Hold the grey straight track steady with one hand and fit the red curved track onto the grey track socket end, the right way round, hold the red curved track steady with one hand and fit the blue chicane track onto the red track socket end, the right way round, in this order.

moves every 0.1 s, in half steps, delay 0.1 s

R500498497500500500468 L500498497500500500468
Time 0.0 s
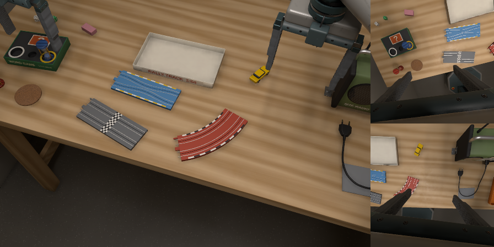C558 R563649376500600500591500459128e591593295 L409650406500600500591500459128e343596354

R495508497498502501500 L503506495498494501500
R482522496497506502500 L511518491498482501500
R463546498494512502500 L522542486494464502500
R443568499491516505500 L532566480491444502500
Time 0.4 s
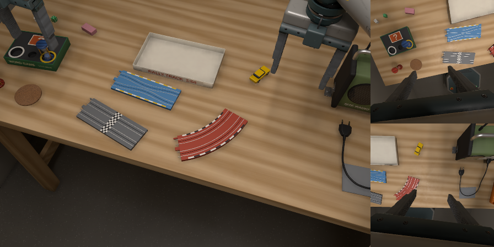C558 R561652375499600498590500456096e591595297 L411653405500600499594500467096e343597355

R429588500489520506500 L540584474487430503500
R419600500488524507500 L545594470486422501500
R415604498487526510500 L548598467484420500500e522526521
R412606498487526510500 L549598469485418497500e520528520
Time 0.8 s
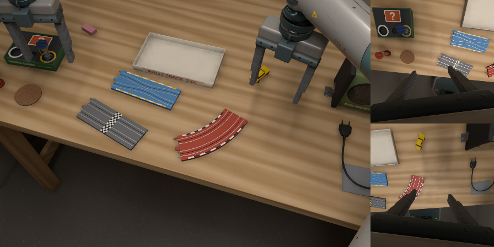C558 R550666376496600493585500447096e587601301 L416666402500600492600500501096e346600358

R412606498487526510500 L549598469486418495500e515532516
R410608499487526510500 L551598471486418495500e510536513
R416606500489526511500 L551598471487418493500e509540511
R423604499489524511500 L550598473487418490500e502540506
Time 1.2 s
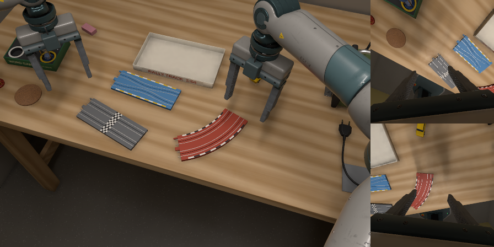C558 R534685377488598486575499434096e580614309 L425684397508598485586501551096e349606361

R439596500492522509500 L544596478490424490500
R456584499493518508500 L533590484493432491500
R473566498497512505500 L521574491495450491500
R488544497 L511550494498470494500
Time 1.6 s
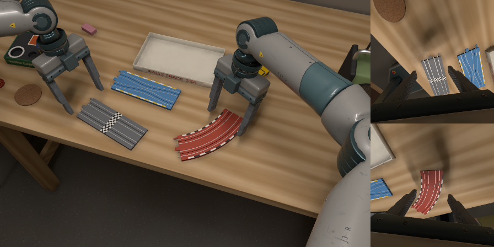C558 R526699377482597483568499426096e576622312 L431698394518597485563501578096e348611361

R496522498 L505526496
hold
hold
hold
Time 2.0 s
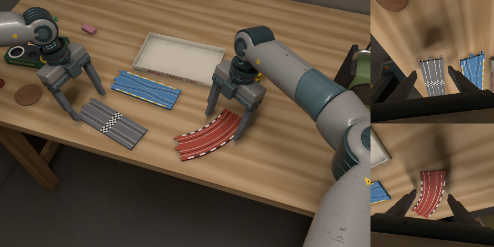C558 R525703377481597483566500425096e575626312 L432703394521597486555500583096e347614360

R500498497
hold
hold
R501496494 L502494496
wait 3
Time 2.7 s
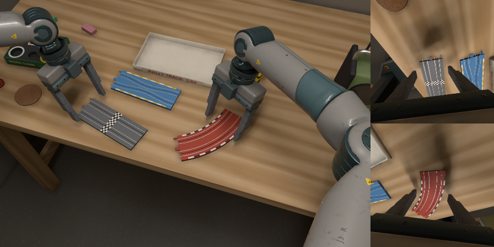C558 R525703377481597483566500425096e575626312 L432703394521597486555500583096e347614360

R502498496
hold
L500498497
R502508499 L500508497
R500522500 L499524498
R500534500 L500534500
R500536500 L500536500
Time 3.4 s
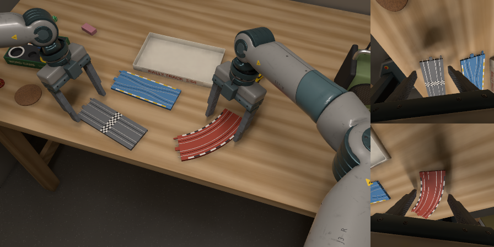C558 R525705377481597483566500425096e575628312 L432705394521597486555500583096e348615361

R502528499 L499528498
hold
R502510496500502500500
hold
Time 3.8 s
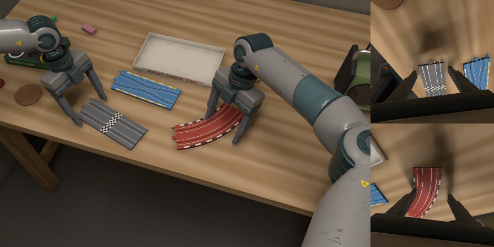C558 R525708377480597484566501425096e575629312 L431709394521597486555500583096e348617361

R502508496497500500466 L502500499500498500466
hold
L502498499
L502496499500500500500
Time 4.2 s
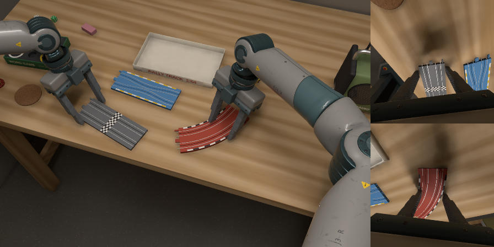C558 R525708377479597484566502425063e575630312 L431710394521597486555500584075e348617361

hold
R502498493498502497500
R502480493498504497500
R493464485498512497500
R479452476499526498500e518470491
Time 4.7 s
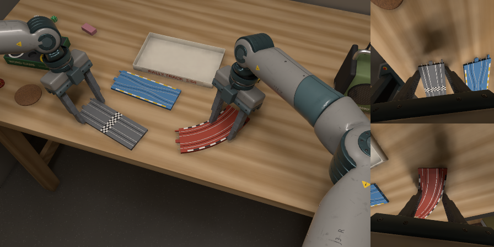C558 R525707377480597483565501424062e575629312 L432710394521597486555500584075e348617361

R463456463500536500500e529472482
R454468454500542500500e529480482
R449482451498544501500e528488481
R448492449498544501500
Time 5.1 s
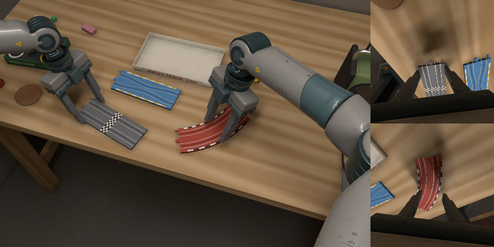C558 R519701372478597488550500413062e579624309 L431709394521597486555500584075e348617361

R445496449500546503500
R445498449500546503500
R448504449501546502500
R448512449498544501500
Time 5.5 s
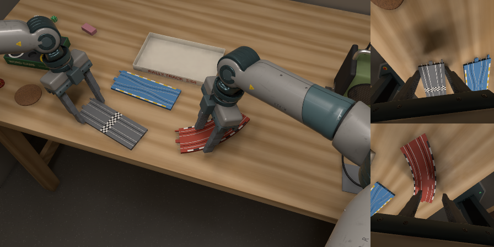C558 R509701363475597495523501403062e584623306 L431709394521597486555500584075e348617361

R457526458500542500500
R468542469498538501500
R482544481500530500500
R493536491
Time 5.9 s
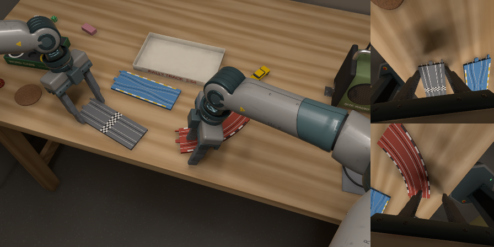C558 R503705358474597500503500400062e585624305 L431710394521597486555500584075e348617361

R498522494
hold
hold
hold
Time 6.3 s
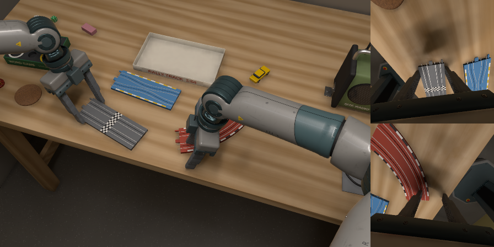C558 R503708358475597502497501400062e585626304 L431709394521597486555500584075e348617361

hold
R500506497
R500490497
R503472498497494502534
R513452510498482501500
R528440523498468501500
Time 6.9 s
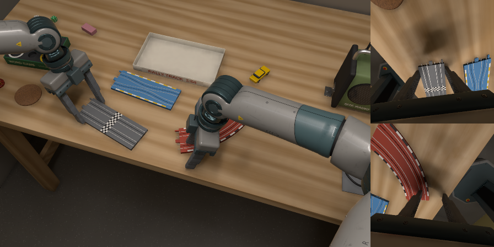C558 R503707358474597501498501400064e585626305 L432710394521597486555500584075e348617361

R545452541498456501500
R556468552498452501500
R564484562498450501500
R568492564500450500500
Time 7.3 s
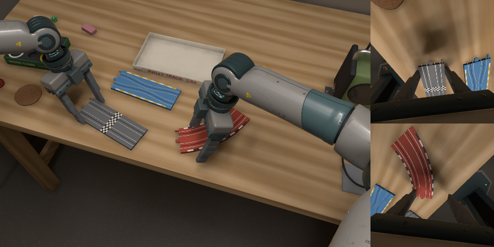C558 R510699365474596494522500402096e583623306 L431709394521597486555500584075e348617361

R568498564500450500500
R566504562500450497500
R560516554500454497500
R550526545502462499500 L500498497
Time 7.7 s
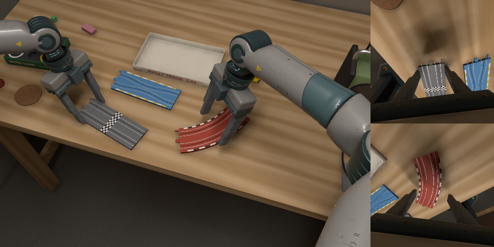C558 R521699375477596486548499412096e577624311 L432710394521597486555500584075e348617361

R532530528502474499500
R518524514
hold
hold
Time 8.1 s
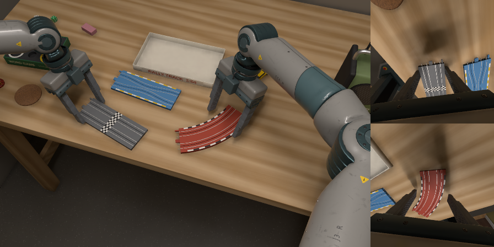C558 R526703380479596483560499420096e573627313 L432710394521597486555500584075e348617361

hold
R500500497
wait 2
R502512499
R502524499
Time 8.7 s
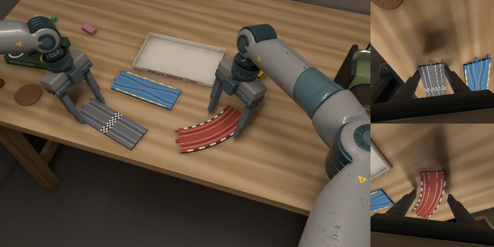C558 R526704380480597483560499420096e573627313 L431710394521597486555500584075e348617361

R502530499501500502500
R500526497
R500516497
hold
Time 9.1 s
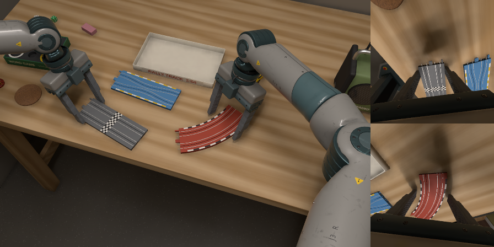C558 R526709381479596484560499420096e572630313 L431710394521597486555500584075e348617361

hold
hold
R500498497500500500466
hold
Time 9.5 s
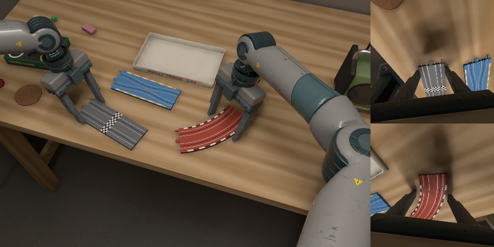C558 R526710381479596484560500420091e572630313 L431710394521597486555500584075e348617361

hold
hold
R499488496502502499500
R499470496502504499500e503478500
R489454486500512500500
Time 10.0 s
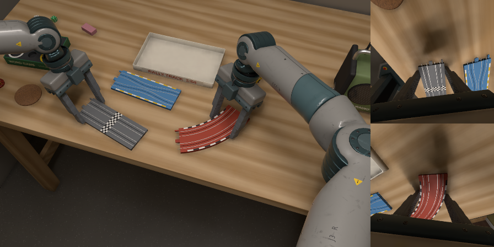C558 R526710381479596484560500420076e572630313 L431710394521597486555500584075e348617361

R474446470500526500500
R455456452500538503500
R442470439501544502500
R436484431500546503500
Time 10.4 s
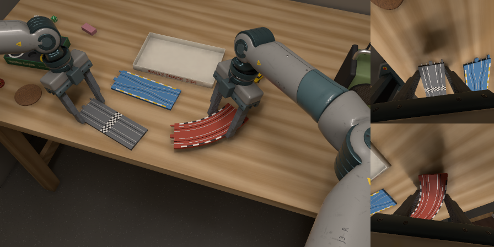C558 R521702376478597488548500412076e579624310 L431710394521597486555500584075e348617361

R432492429498546501500
R432498429498548501500
R433506431498548501500
R442522439500546503500
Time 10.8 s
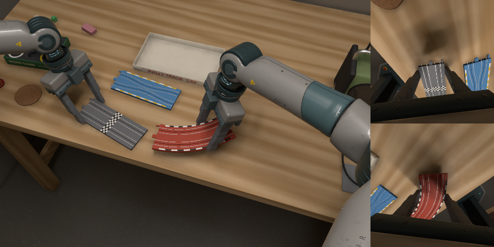C558 R510701366476597494523500403076e584623306 L431710394521597486555500584075e348617361

R455542452500542503500
R473548468500532503500e503526495
R486540483498520501500e499522498
R495526491e495510504
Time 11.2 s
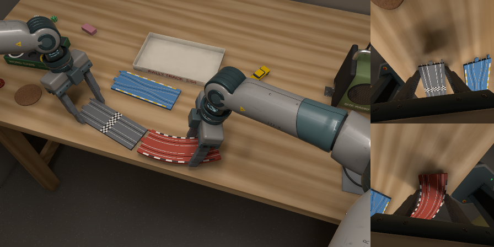C558 R503706359474597500502500400076e585625305 L431710394521597486555500584075e348617361

Re495506504 Le504500505
hold
hold
hold
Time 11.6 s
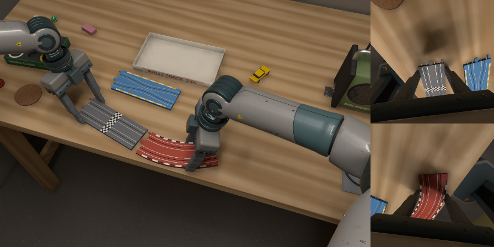C558 R502710358474597500498500400076e584626305 L431710394521597486555500584075e348616361

hold
R500498500
R498500501
R495500504
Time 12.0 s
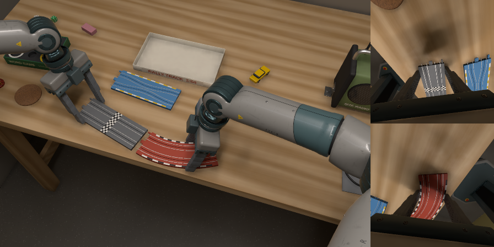C558 R502710358474596500498500400076e585626305 L431710394521597486555500584075e348616361

R492500503
R489500506 L502498496
R487500505
R483500508 L506498495
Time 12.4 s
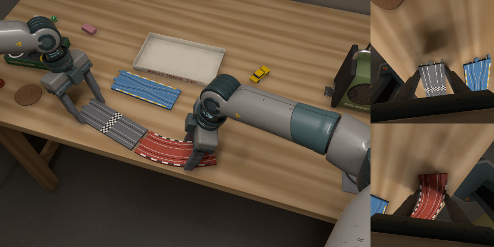C558 R501710359474597500498500400076e583626306 L431710394521597486555500584075e348616361

R480500510500502500500 L509498493
R480500510500504500500 L513498490
R479500512 L516498488
hold
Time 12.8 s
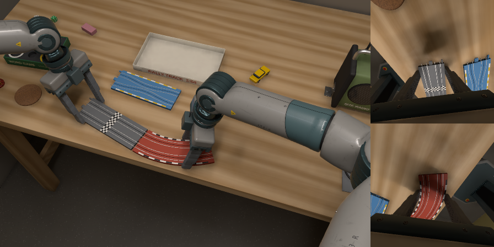C558 R500710360475597499499499400076e581626308 L431709394521597486555500584075e348616361

hold
R493500501502504503500 L508500494
R501500494502502503500 L500498497
R502500493 L499498498
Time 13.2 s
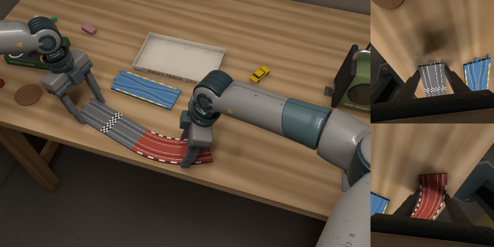C558 R499710361476597499499499400076e580626308 L432710394521597487555500584075e349616361

R503500495501500504500
R503500495
hold
hold
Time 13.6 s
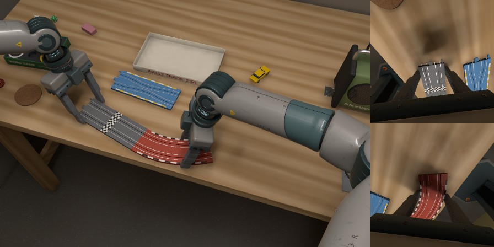C558 R499709360474597500499500400076e581627308 L432710394521597486555500584075e348617361

hold
R500498497
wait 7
R500498497500500500521 L499498498500500500521
hold
hold
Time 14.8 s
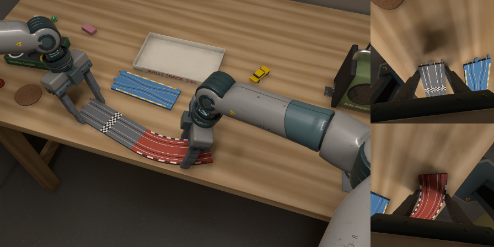C558 R499710360474597500499499400093e581627308 L431710394521597486555500584080e348617361

hold
R502494499 L502494496
R503480498 L502478496
R502462503502502499500 L506458495
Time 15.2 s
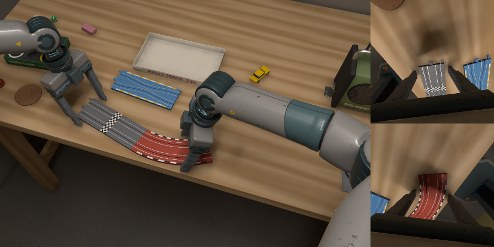C558 R499709360474597500499499400097e581626308 L431709394521597486555500584096e348616361

R495440526502512499500 L525436483500496500500
R486430554502520499500 L551428468500492500500
R478444588501526502500 L579442451500490500500
R471466612500530500500 L597466439500488500500e553480532
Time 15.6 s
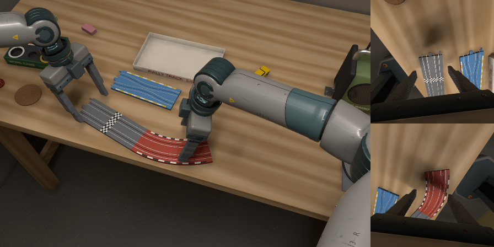C558 R498699368475597502490500400097e578621310 L437699390522597487552500585096e349613361

R467486627500532500500 L609486432500488500500e562484538
R465494631502532499500 L614494429500488500500e576488542
R465498631503532500500 L616496427500488497500e580490541
R466504625503530500500 L615496426500488497500
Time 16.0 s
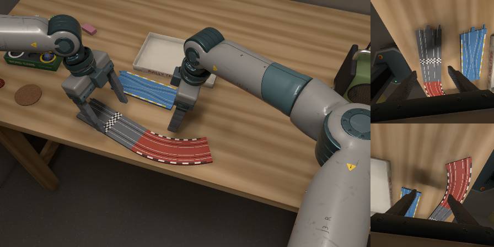C558 R493698386475597505475499403097e567621317 L453698381522597488547500588096e357611366

R471516609504526499500 L616498427500488497500
R478528583504522499500 L611504428500488500500
R488530550 L594516439500490500500
R496524524 L573526453
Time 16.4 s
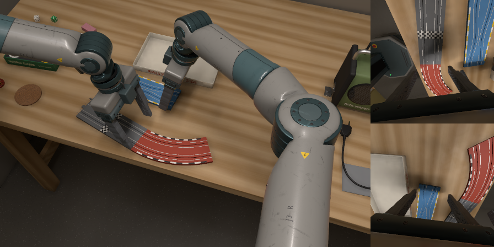C558 R489701403476597509461499408097e550624324 L471698369523597490541500591096e372609372

L543528471499496498500
L520522484
hold
hold
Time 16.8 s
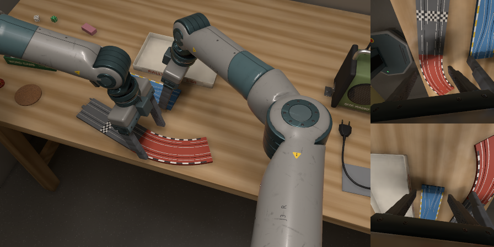C558 R488703405476597511460500408097e547626325 L478702365524597490538500592096e381612375

R502498499500500500500
L502500499
hold
hold
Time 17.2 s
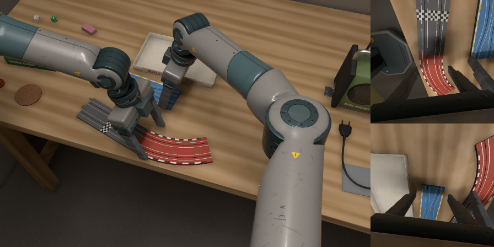C558 R488703406477597510460500408097e546626325 L478703365524596490538500592096e381613375

hold
R501512494 L500514497e507504502
R501526494 L500528497503500500500
R501536494 L500536497
R500532497 L500532497
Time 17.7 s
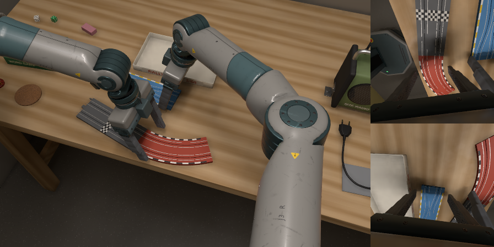C558 R488706405477597510460500408097e546628325 L478706365524597490538500592096e382614376

R499522496 L500520497
L499510496
hold
hold
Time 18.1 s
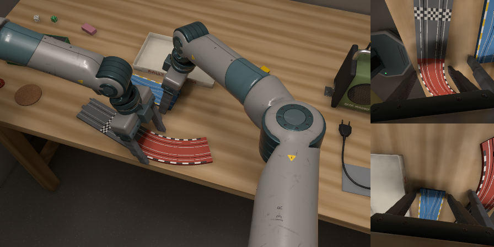C558 R488710405476597510460500408097e546630325 L478709365524597491538499592096e382615376

hold
R502498499500500500466 L502498499500498500466
hold
hold
